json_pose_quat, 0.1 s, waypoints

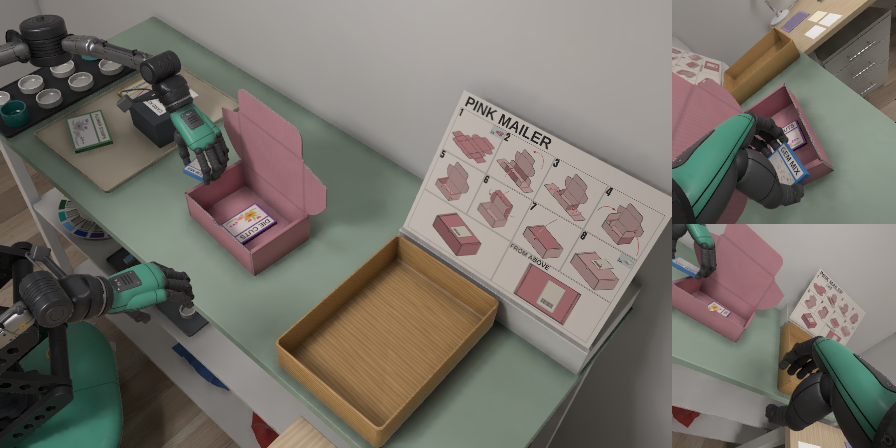R 438 -349 1003, 24 9 -97, 91 32 25, 50, tips 15 14 125, 21 79 125, 4 79 125, -12 80 121, -28 82 109. L 557 29 922, -4 -3 -100, -46 89 0, 56, tips 15 -10 124, 21 -83 125, 4 -79 125, -13 -76 122, -28 -81 109. Base. Camera 507 -1064 1947, 20 63 -75, 95 -31 0
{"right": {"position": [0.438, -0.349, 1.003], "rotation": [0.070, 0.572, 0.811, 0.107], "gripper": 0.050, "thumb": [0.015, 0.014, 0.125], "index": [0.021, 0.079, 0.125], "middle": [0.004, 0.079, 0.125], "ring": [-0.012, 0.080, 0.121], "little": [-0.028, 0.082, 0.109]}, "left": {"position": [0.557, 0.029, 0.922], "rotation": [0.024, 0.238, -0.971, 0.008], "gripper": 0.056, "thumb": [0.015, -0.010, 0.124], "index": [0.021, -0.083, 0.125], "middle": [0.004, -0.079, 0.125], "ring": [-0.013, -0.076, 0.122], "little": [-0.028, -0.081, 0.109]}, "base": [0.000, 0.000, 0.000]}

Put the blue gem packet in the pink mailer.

{"right": {"position": [0.437, -0.349, 1.004], "rotation": [0.070, 0.571, 0.811, 0.108], "gripper": 0.049}, "left": {"position": [0.613, -0.059, 0.922], "rotation": [0.020, 0.221, -0.975, 0.010], "gripper": 0.041, "thumb": [0.016, -0.027, 0.123], "index": [0.020, -0.073, 0.125], "middle": [0.004, -0.073, 0.124], "ring": [-0.012, -0.075, 0.121], "little": [-0.028, -0.078, 0.109]}, "base": [0.000, 0.000, -0.001]}
